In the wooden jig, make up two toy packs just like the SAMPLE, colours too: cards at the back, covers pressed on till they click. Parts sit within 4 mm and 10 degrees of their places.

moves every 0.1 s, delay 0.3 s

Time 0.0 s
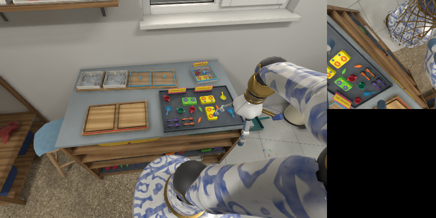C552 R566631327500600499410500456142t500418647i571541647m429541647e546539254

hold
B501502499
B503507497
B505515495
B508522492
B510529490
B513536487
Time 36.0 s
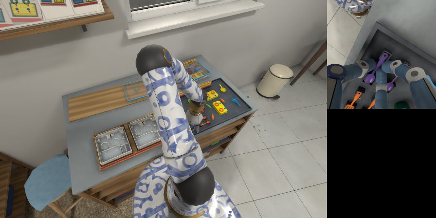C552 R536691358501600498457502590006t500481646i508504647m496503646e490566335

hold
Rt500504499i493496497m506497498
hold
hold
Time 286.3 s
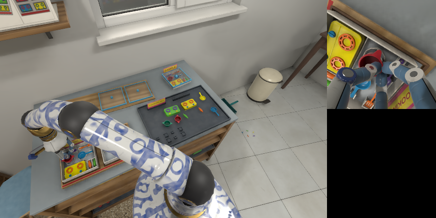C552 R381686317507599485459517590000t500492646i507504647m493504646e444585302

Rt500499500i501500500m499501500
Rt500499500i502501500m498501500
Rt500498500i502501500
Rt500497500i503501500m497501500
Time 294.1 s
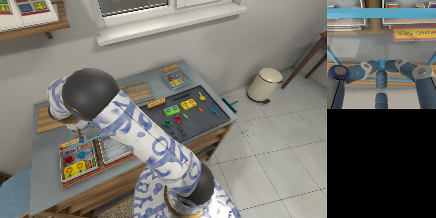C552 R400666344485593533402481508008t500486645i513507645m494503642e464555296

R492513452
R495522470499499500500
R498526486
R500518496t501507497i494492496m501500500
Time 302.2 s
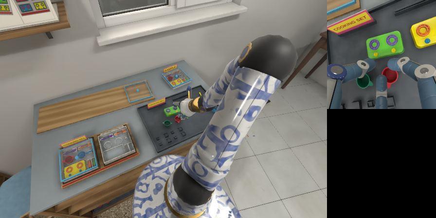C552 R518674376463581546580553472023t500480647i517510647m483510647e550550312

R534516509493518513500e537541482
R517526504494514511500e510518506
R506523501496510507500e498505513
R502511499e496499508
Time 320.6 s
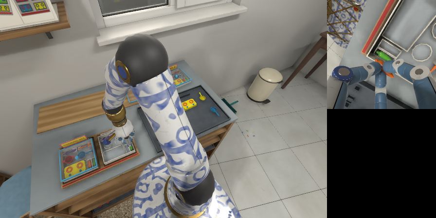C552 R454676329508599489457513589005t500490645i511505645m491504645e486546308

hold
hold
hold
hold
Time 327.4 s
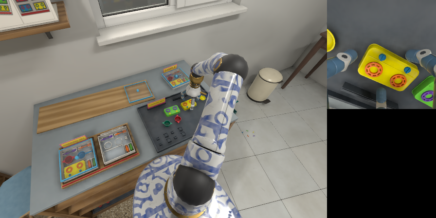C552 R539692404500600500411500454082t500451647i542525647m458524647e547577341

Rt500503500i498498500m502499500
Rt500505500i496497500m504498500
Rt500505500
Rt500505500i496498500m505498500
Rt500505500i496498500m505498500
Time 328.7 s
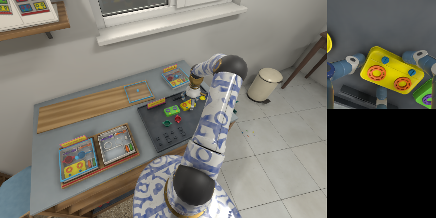C552 R539693404500600500411500454063t500464647i538522647m466520647e547578342

Rm507496498
hold
Ri493496499
Rm507497499
R500499500
R500489500
R499477499
R493466495
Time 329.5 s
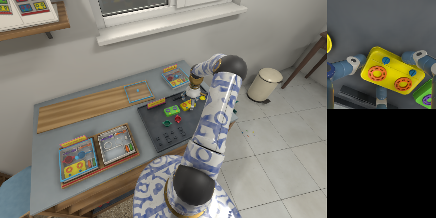C552 R539693404500600500411500454061t500466646i537521646m467519646e547578342

R485463488501500500500
R470474477
R457488468
R451497464500500500500i492497499m508497498
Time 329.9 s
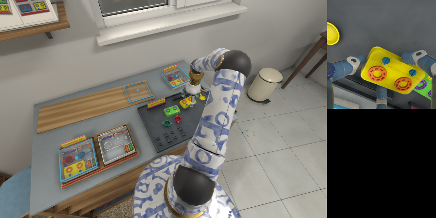C552 R537682403500600501411500454061t500466646i537521646m467519647e546572338

R451500463501500500500
R451500462501501500500
R450500462
R450500462500500500500
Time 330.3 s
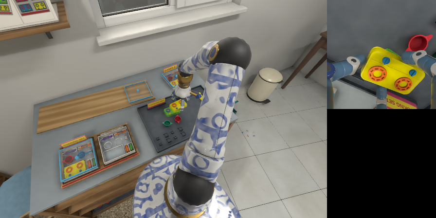C552 R519677389501600503411502455060t500466646i537521646m467519647e537559331

R451501462501500500500
R451501462
R451500463500501500500
R450500463500501500500
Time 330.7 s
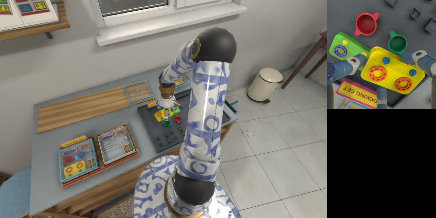C552 R498677373501600505410503456060t500466646i537521646m467519646e524551326

R450500462501501501500i491498499
R451500462
R451500462501500500500
R451501462
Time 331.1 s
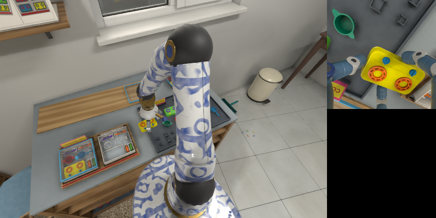C552 R480677359502600506410504457060t500466646i537521646m467519646e509547320

R451500463
R455500465500501501500
R460500469
R467500474
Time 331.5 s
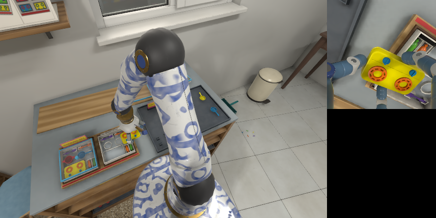C552 R456678341502600508410505457060t500466646i537521646m467520646e495546314

R474500480500500500500
R486500489
R495500496
R500499500500500501500
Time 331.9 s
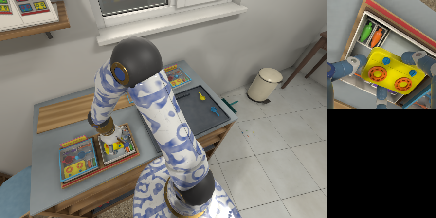C552 R440678328502600509409505459060t500466646i537521646m467520646e484547309

hold
R501501501
R503507503499501501500t500503499
R504513504499503501500
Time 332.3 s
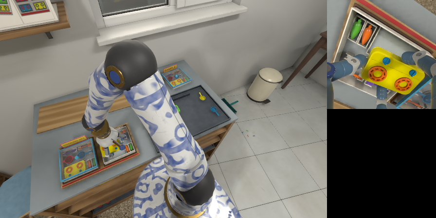C552 R438678326502600509409505459060t500466646i537521646m467520646e481548308

R503516503
R501516501
R500512501
R500509500
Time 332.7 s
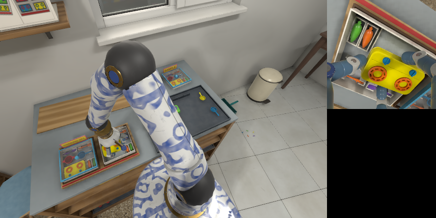C552 R439681327501600508408504461060t500466646i537521646m467520646e481549309

R498505499
R497502498t500502500i493498499m506498499
R498502499500500501500t500501500i498499500m502500500
R500502499499500502500t500499500i501500500m500501500
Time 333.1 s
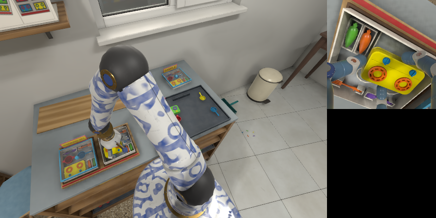C552 R439686327501600508408504461060t500466646i536521646m467519646e477552311

R501501500i502501500m500501500
Rt500498500i503501500m499501500
R500498501493499498500t500497500i504501500m499501500
R501495502486499496500t500496500i506503500m497502500
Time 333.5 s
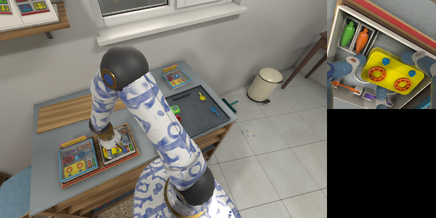C552 R438687327499600507408502461062t500465646i536522647m465520647e477553312

R504494506483500495500m498502500e523516538
R507494505483500494500t500495500i501501500m499501500e519518534
R507496500487500495500i498499500e512514523
R506498495491500496500t500496501i497498500
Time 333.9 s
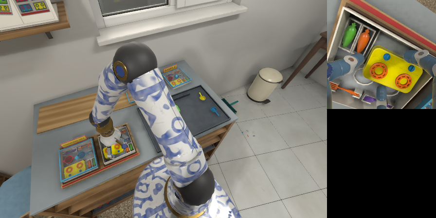C552 R438686327502600497408501460068t500462646i540523647m463521647e481555319

R505500491i497498500
R504501490t500499500
R504501490
R503500492
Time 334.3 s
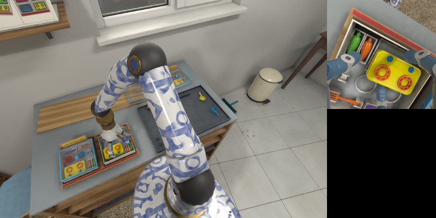C552 R441685327510597478408501460073t500457646i540523647m462522647e487561329

hold
hold
R499498501
R499497502
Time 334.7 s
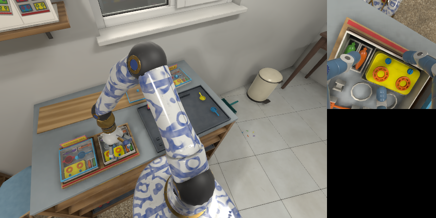C552 R443685323510597477408501460072t500456646i538522647m462522647e487560328

hold
R500499501
hold
hold
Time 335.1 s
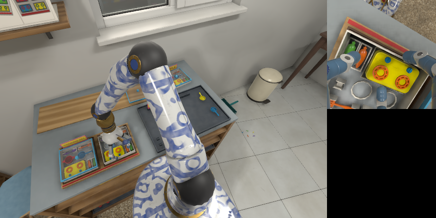C552 R442684323510597477408501460072t500456646i538522647m462522647e487560328

R502487501t500503500i498498500m503498500
R507476503t500508500i493496500m507495500
R524480512501502500500t500501500i498499500m502499500
R541491522501503500500t500505499i493496498m507496498
R552498528502503500500t500504500i497498500m504498500
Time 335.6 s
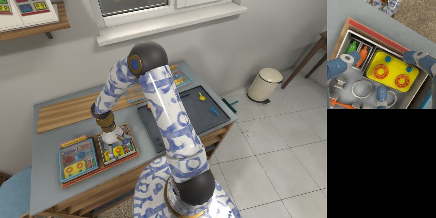C552 R443682323511597477408501460071t500457646i538522647m462522647e488558327

R556500529502504499500i496498500m504497500
R557500529503505499500t500504501i497498501
R557500529503505500500t500502499i496498499m504498499
R556500529504505500500t500501500i499499500m501500500
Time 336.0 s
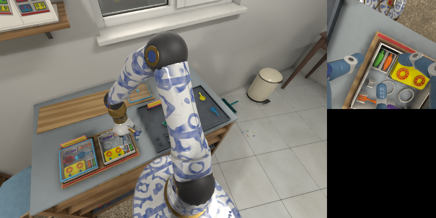C552 R458677331509597479407501464056t500463646i531518646m469518646e500552324

R557500529504505499500t500501500
R557500529504505499500
R557499529504506500500
R557499529504506500500
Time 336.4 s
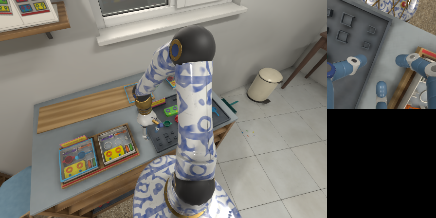C552 R482677344507598482404501471049t500467646i528516646m472516646e513549323

R556500529504506500500
R556500529504506500500
R556500529504506500500
R557500529504506500500
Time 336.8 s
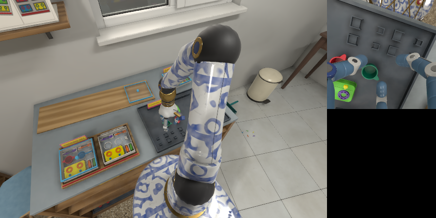C552 R506677357505599487402502479050t500467646i529516646m472516646e525548322

R556499529504506500500
R556499528504506500500
R556500528504506500500
R556500529503505501500
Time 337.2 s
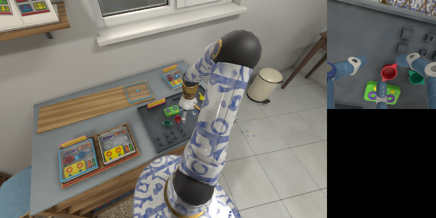C552 R531677369503600492401502488050t500467646i529516646m472517646e537552323

R555500529503505501500
R551504526503504500500
R544510522503503500500
R529518515503503500500
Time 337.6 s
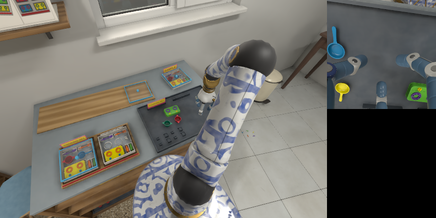C552 R555677382501600496400501497050t500467646i529516646m472517646e549558325

R514523508
R504517503501501499500
hold
hold
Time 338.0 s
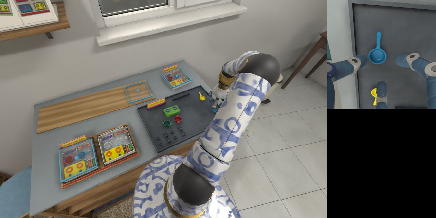C552 R573681391499600499400499502050t500467646i529516646m472517646e559569328

hold
R499508501
R498516501501499500500
R498519501
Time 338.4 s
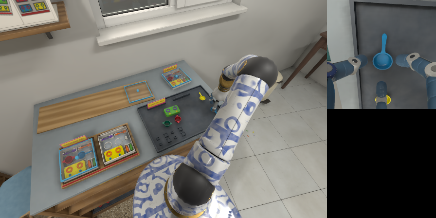C552 R574685392500600499400500503050t500467646i529516646m472517646e560572330

R498516500
R499509500
hold
hold
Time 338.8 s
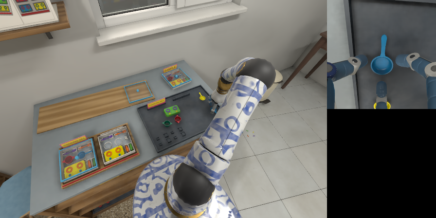C552 R574691392500600500400500502050t500467646i529516646m472517646e560575332

Rt500504500i496498500m504498500
R500501500
Rt500504500m504498500
Rt500504500i497498500m504497500
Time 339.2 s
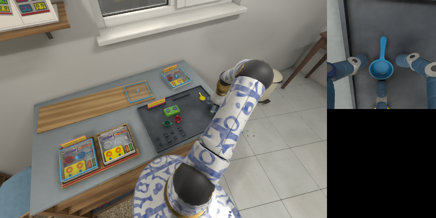C552 R574693392500600500400500502050t500467646i529516646m472517646e560576332

Rt500504500i497498500m504497500
Rt500504500i497498500m504497500
Rt500504500i497498500m504498500
Rt500499500i500500501m500501500
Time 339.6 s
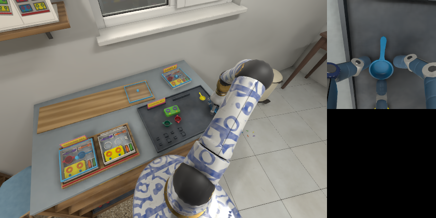C552 R574693392500600500400500502039t500473646i525514646m477514646e560576333

Rt500502499i497499499m504498498
hold
Rt500503499
Rm503498499
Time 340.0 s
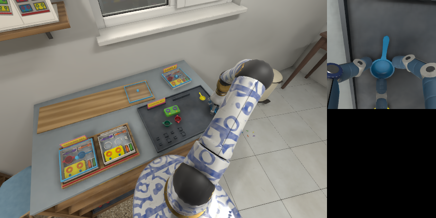C552 R574693392500600500400500502036t500475647i523513646m478513647e560576332

Ri497498499
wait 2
R500488500500499500500e503495494
R498475499500497500500e501486489
R488468494500494501500e494477487
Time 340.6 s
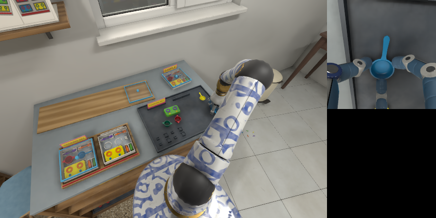C552 R574693392500600500400500502034t500475646i523513646m479512646e560576333

R474469489500491501500e488472486
R458479484500487500500e483472487
R447491479499484500500
R442498477499483500500
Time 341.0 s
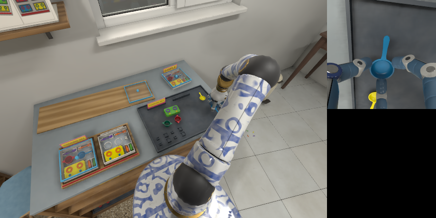C552 R570683391500600501400500496034t500475646i523513646m479512646e560570329

R440500477499482500500
R440500477500480500500
R441500476500479501500
R441500476499479501500
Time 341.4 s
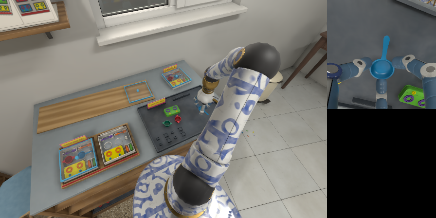C552 R548679382500600501404501473034t500475646i523513646m479512646e551559324

R441500477499479500500
R441500477499478500500
R441500476499478500500
R441500476500478501500
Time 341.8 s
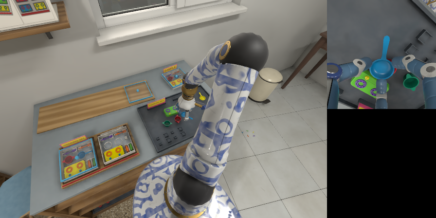C552 R522679371500600501417500444034t500475646i523513646m479512646e540552323

R441500477500479501500
R441499477499479501500
R441499476499479500500
R441500476500480500500
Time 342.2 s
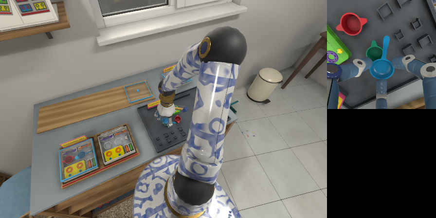C552 R497679361500600501439501420034t500475646i523513646m479512646e528550323

R441500476500481501500
R441499476500482501500
R443499477500483501500
R446500478500485501500
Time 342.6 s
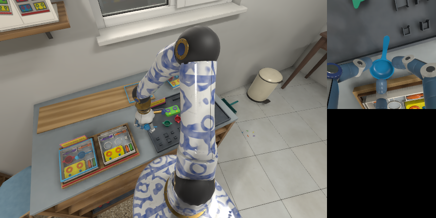C552 R472679351500600500466501406034t500475646i523513646m479512646e515550325

R452501480500488501500
R462504484500491501500
R472507489500493501500
R486506494t500503499i498498499m502498499
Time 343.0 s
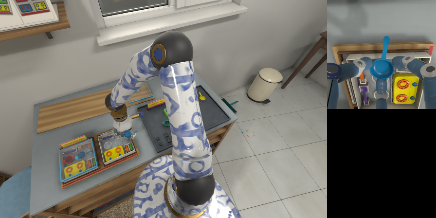C552 R448679341500600500490500401034t500475646i523513646m479512646e501553327

R496502498
hold
hold
hold
